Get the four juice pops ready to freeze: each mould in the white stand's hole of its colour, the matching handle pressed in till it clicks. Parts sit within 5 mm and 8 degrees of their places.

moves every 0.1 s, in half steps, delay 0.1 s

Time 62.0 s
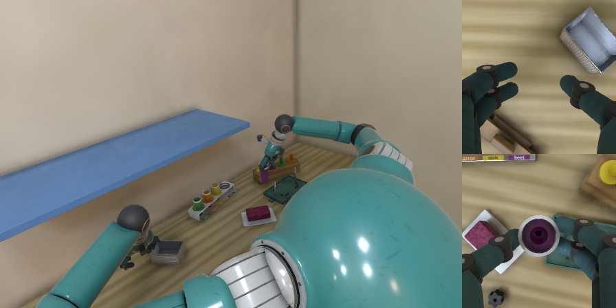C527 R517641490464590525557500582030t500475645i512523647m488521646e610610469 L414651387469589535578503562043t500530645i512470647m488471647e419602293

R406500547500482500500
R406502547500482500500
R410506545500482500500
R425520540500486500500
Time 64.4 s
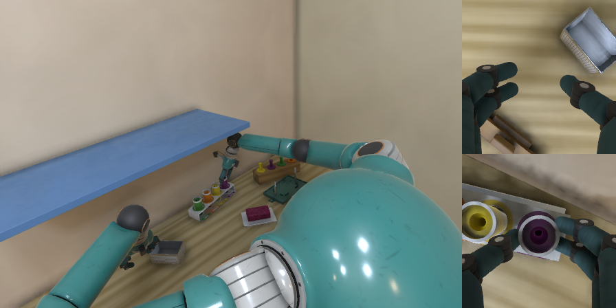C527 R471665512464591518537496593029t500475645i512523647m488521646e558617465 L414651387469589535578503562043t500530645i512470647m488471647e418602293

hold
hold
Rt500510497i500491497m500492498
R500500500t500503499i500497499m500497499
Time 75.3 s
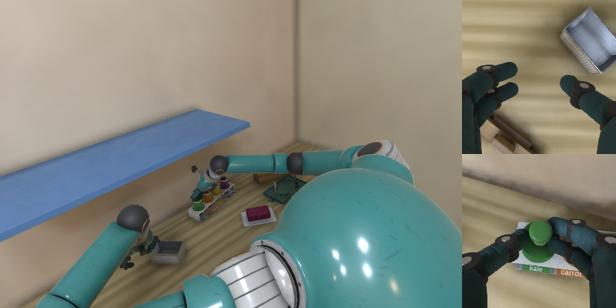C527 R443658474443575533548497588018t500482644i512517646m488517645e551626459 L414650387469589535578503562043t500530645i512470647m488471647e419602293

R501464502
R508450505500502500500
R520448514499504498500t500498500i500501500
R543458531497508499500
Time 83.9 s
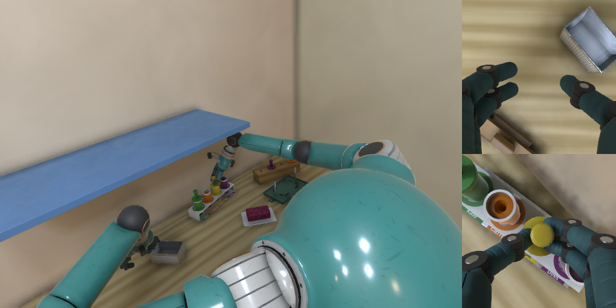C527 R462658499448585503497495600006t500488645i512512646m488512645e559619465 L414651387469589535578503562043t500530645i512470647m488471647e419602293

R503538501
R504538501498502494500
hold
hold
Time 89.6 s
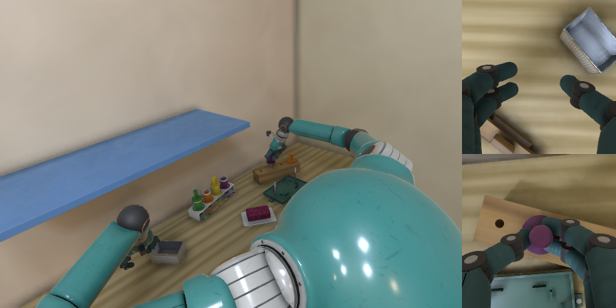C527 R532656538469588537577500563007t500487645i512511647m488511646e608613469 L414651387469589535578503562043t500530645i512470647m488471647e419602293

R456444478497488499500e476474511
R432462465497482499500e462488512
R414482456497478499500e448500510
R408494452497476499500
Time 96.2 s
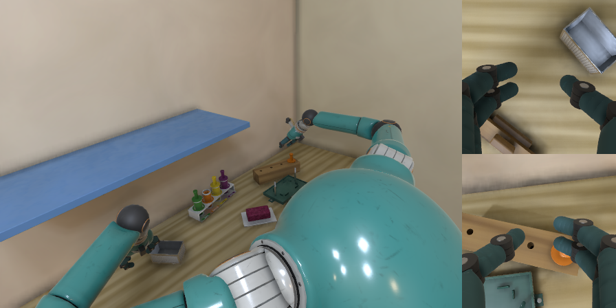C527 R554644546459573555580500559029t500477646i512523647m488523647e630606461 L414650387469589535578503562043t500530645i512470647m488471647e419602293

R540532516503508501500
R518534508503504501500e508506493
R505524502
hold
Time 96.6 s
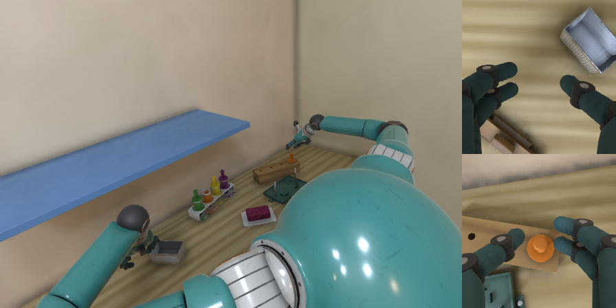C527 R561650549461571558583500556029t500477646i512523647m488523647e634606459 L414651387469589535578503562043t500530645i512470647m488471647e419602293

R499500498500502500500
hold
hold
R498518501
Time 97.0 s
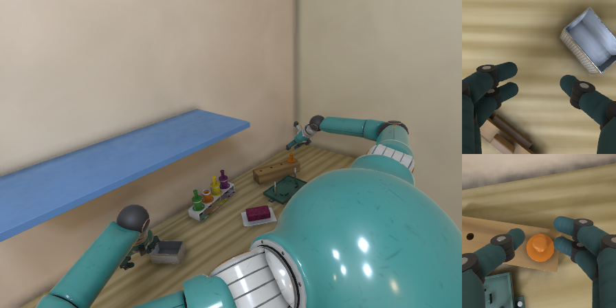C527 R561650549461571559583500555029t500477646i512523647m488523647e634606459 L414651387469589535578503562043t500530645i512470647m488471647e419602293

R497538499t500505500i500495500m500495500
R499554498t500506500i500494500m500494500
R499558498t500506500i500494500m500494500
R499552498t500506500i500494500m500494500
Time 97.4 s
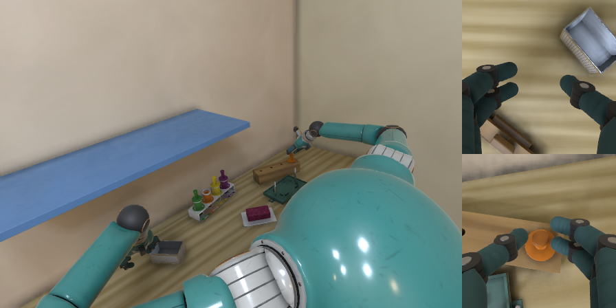C527 R561659549461571559583500555020t500481646i512519647m488518647e633610458 L414651387469589535578503562043t500530645i512470647m488471647e419602293

R500536500t500506500i500494500m500494500
R500518500t500506500i500494500m500494500
Rt500501499i500493499m500497499
Rt500502499i500498499
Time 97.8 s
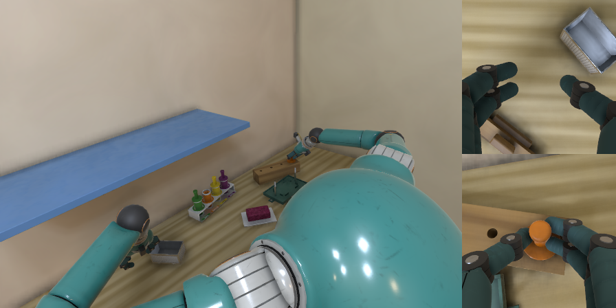C527 R561665549461571559583500555010t500486646i512513648m488514648e632614458 L414650387469589535578503562043t500530645i512470647m488471647e419602293

R500504500t500507497i500496498m500495498
Rt500512495i500494497m500492497
Rt500514494i500491496m500490496
hold
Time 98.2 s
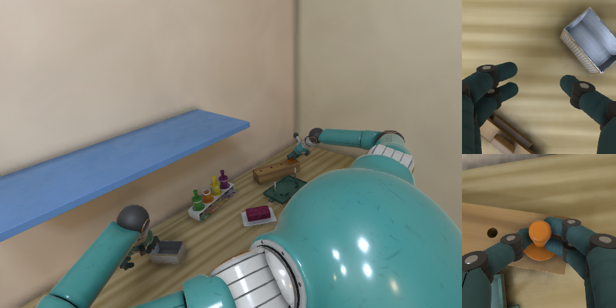C527 R561665549461571559583500555008t500487645i512512647m488513647e632614458 L414651387469589535578503562043t500530645i512470647m488471647e419602293

hold
R500486500
R500470500
R499446503
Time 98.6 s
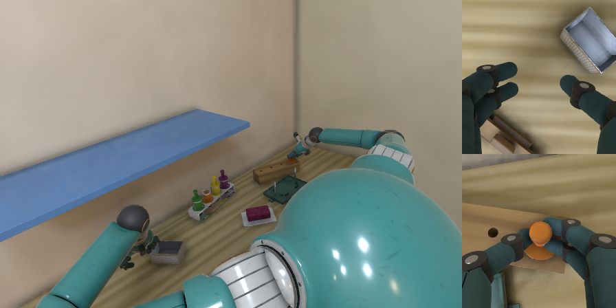C527 R561663549461571558583500555008t500487645i512511646m488513646e632614458 L414651387469589535578503562043t500530645i512470647m488471647e419602293

R498434501
R490426495
R476428485500498500500
R451446471e493474509
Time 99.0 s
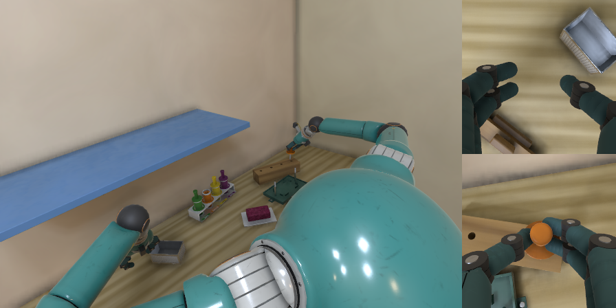C527 R560649548461571559583500555007t500488645i512511646m488513646e633607459 L414650387469589535578503562043t500530645i512470647m488471647e419602293

R429468456497498499500e483490512
R415486446497496499500e474508516
R409494441
R408500440498496501500
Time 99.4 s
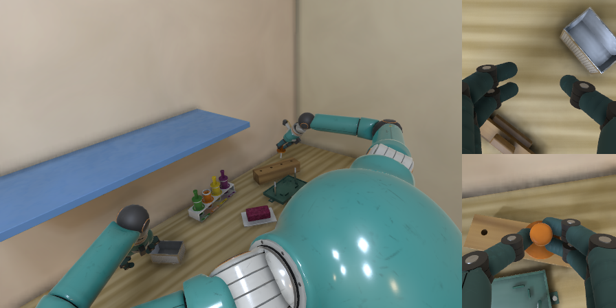C527 R545643538460572557582500557007t500488645i512511646m488513646e630605461 L414651387469589535578503562043t500530645i512470647m488471647e419602293

R408500440497496499500
R406500440497496499500
R406500440499496498500
R409502441499496498500e435524519
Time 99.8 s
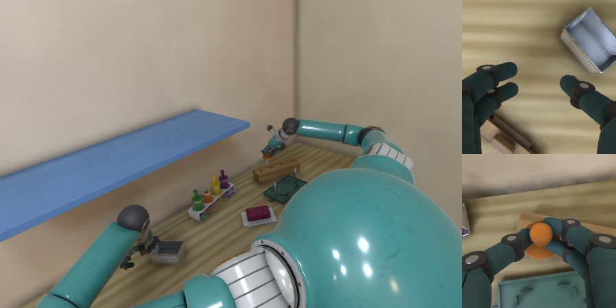C527 R525643525459573555581500559007t500488645i512511646m488513646e620612465 L414651387469589535578503562043t500530645i512470647m488471647e419602293

R411500441497496499500
R408500440498496501500
R407502438498494501500
R409500441499496498500
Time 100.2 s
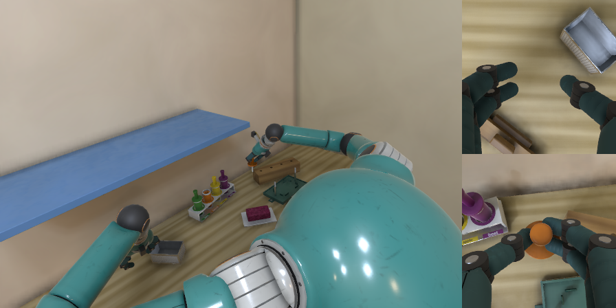C527 R506643511458573553579500561007t500488645i512511646m488513646e604618469 L414651387469589535578503562043t500530645i512470647m488471647e419602293

R409500441499496498500e411512507
R411500441499496498500e413506501
R410500439497496499500e409508496
R408498440e407506489
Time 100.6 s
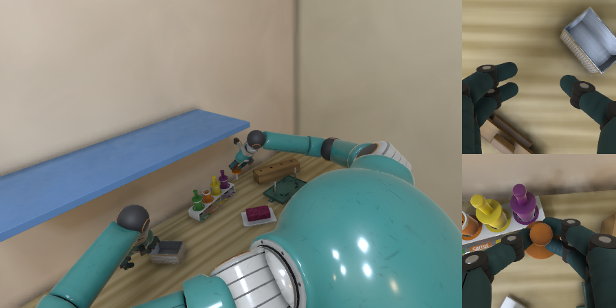C527 R486643498458574552577500564007t500488645i512511646m488513646e586621470 L414650387469589535578503562043t500530645i512470647m488471647e419602293

R410504439499496498500e407506484
R414498444e415500482
R422502447500498500500e422500479
R441498460
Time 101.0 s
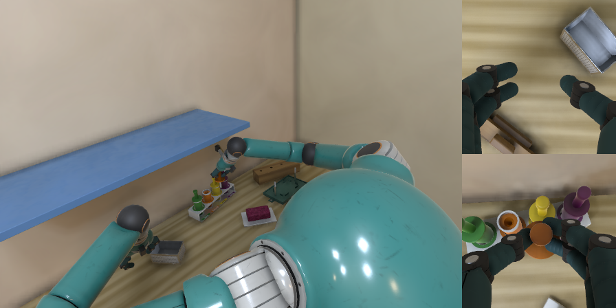C527 R468643486457575550576500565007t500488645i512511646m488513646e566622466 L414651387469589535578503562043t500530645i512470647m488471647e419602293

R461500474500498500500
R480500486
hold
hold
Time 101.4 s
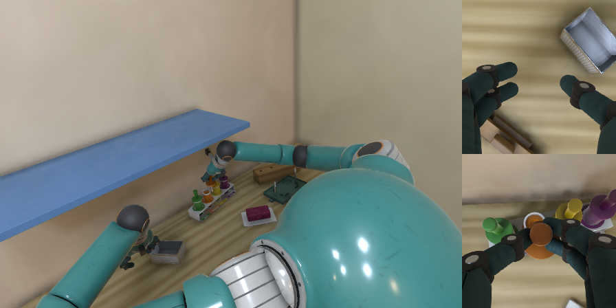C527 R460642480457575550575500566007t500488645i512511646m488513646e556621463 L414651387469589535578503562043t500530645i512470647m488471647e419602293

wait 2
R489502510497500499500
R475504520497500497500
R463512526498500494500
R457522528497500492500
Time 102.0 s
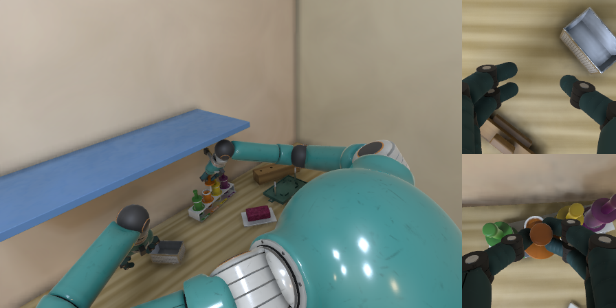C527 R458643482458576549575500566007t500488645i512511646m488513646e554621462 L414651387469589535578503562043t500530645i512470647m488471647e419602293

R471534519498500494500
R488540509
R499540503e503512497
R500534500
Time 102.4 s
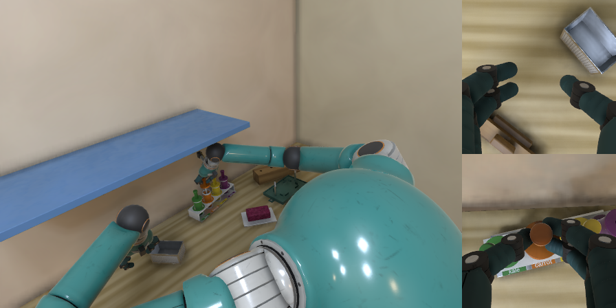C527 R452650486461579548575498566007t500488645i512511646m488513646e548621459 L414651387469589535578503562043t500530645i512470647m488471647e419602293

R502528499
R502526499
R500520500
R500518500t500512495m500489496
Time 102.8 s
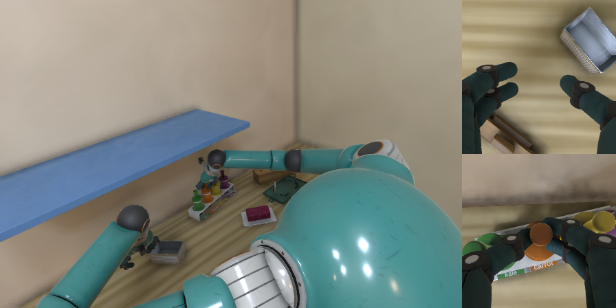C527 R452656487461578548575498566007t500488645i512511646m488513646e549623459 L414651387469589535578503562043t500530645i512470647m488471647e419602293

R502522499
R502528499
R502536499
R502540499
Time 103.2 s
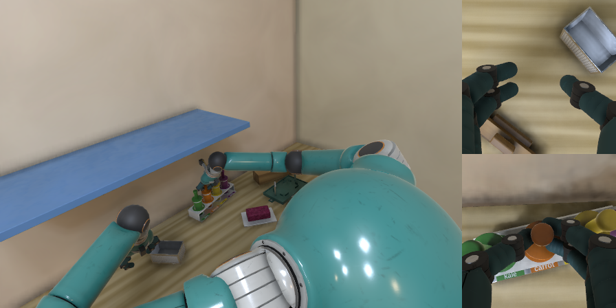C527 R451657487460577549575498566006t500489644i512511646m488514646e549624458 L414650387469589535578503562043t500530645i512470647m488471647e419602293

R503540501
hold
R504538501
hold
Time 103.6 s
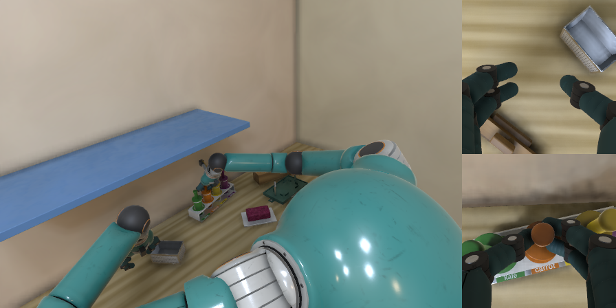C527 R451658486459577549575498566006t500489644i512511646m488514646e549625458 L414651387469589535578503562043t500530645i512470647m488471647e419602293

Rt500508497i500494498m500492498
R503528501t500503499i500498499m500497499
R503518501t500499500i500501500m500501500
R503508501t500497500i500502500m500502500
R503500501t500496500i500503500m500503501
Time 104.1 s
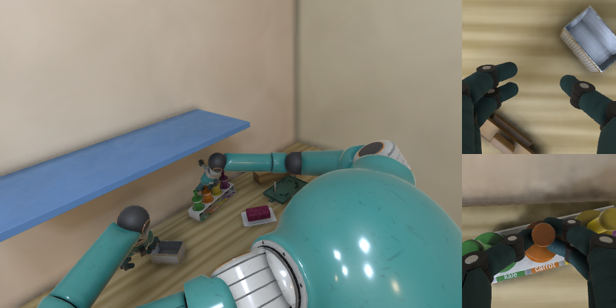C527 R451658486460578549575498566008t500489644i512512646m488515645e549625458 L414651387469589535578503562043t500530645i512470647m488471647e419603293

R501496502t500496500i500504500m500505501
R501494502t500491500i500510500m500509501
R500492500t500492501m500508501
R500492500i500506500m500503501
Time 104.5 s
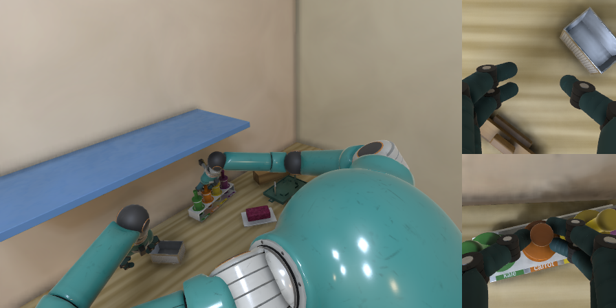C527 R452657487461578548575498566017t500483644i512516646m488519646e549624458 L414650387469589535578503562043t500530645i512470647m488471647e418602293

R500482500
R500470500e498480507
R503456497m500499500e498474511
R510450492e504476511
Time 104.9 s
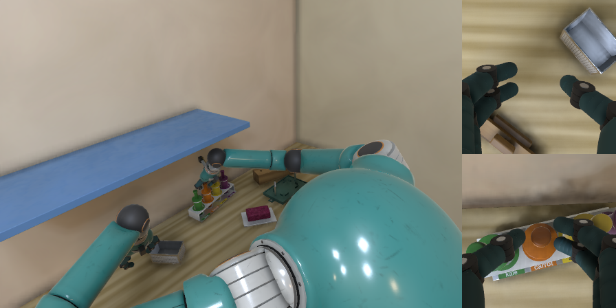C527 R452653487460578548575498566028t500478645i512522646m488523647e549622459 L414650387469588535578503562043t500530645i512470647m488471647e419602293

R530456478
R552466462
R572486451
R580492444e557518518
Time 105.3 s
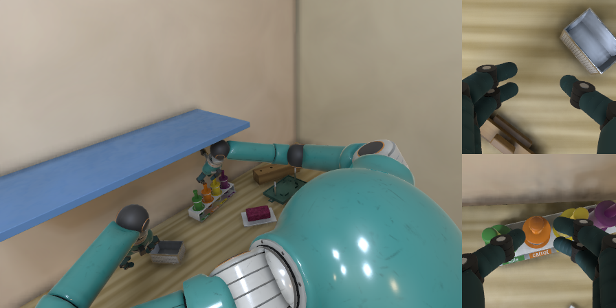C527 R458644482460578548575498566028t500477645i512522646m488522647e553620462 L414650387469589535578503562043t500530645i512470647m488471647e419602293

R583500440e557516516
R583500440
R578500444
R571500449
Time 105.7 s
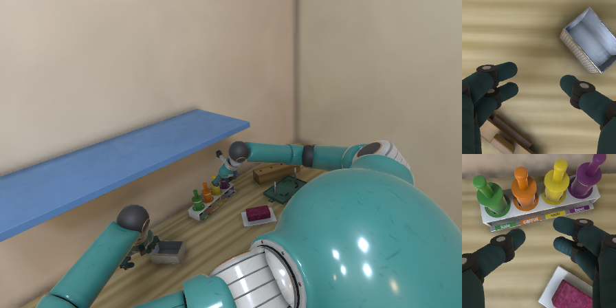C527 R476643470460578548575498566028t500477645i512522646m488522647e565624466 L414651387469589535578503562043t500530645i512470647m488471647e419602293

R554502461
R535502474e518502502
R517502488
hold
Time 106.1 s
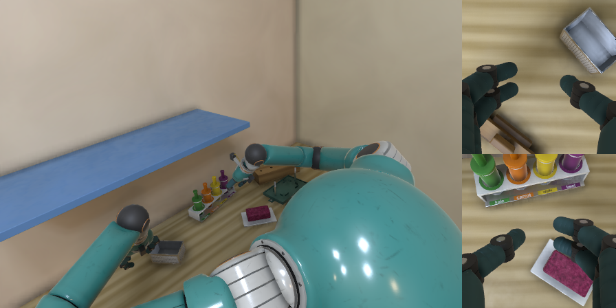C527 R488643462460578548575498566028t500477645i512522646m488522647e572626466 L414650387469589535578503562043t500530645i512470647m488471647e419602293

hold
hold
hold
hold
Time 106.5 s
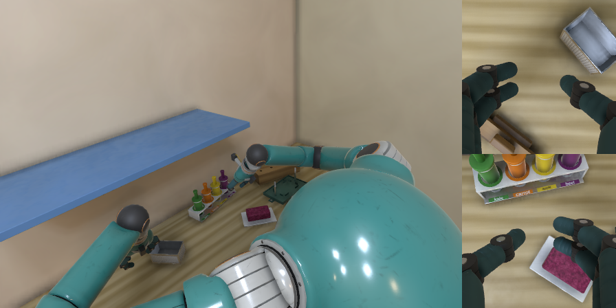C527 R489643461460578548575498566028t500477645i512522646m488522647e573626466 L414650387469589535578503562043t500530645i512470647m488471647e419602293

hold
hold
hold
hold
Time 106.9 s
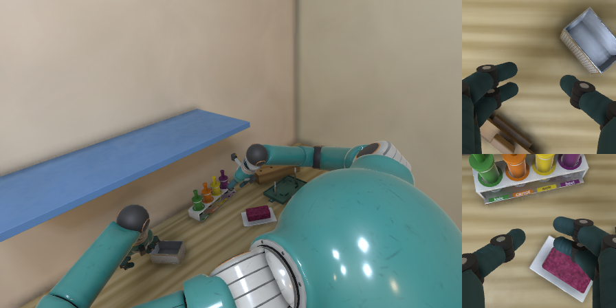C527 R488643461460578548575498566028t500477645i512522646m488522647e572626466 L414651387469589535578503562043t500530645i512470647m488471647e419602293

hold
hold
hold
hold
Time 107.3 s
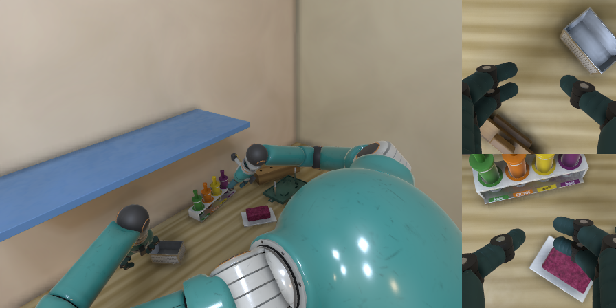C527 R488643461460578548575498566028t500477645i512522646m488522647e572626466 L414651387469589535578503562043t500530645i512470647m488471647e419602293

done
